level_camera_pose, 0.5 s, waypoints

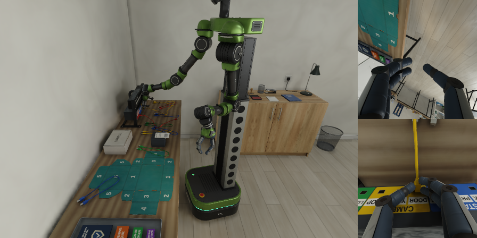R -373 840 1880, -23 97 -1, 4 0 -100, 7, tips 0 -12 145, 12 11 146, -12 13 146. L 143 715 946, -25 88 -41, 93 33 16, 22, tips 0 20 146, 12 -19 147, -12 -19 147. Base. Camera 1706, 0 46 89, 100 1 0
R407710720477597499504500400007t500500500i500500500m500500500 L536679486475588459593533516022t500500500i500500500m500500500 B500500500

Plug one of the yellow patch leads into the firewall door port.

R407710720475597499504500400023t500493500i500510500m500507500 L535679486476588459593533516022 B501500501
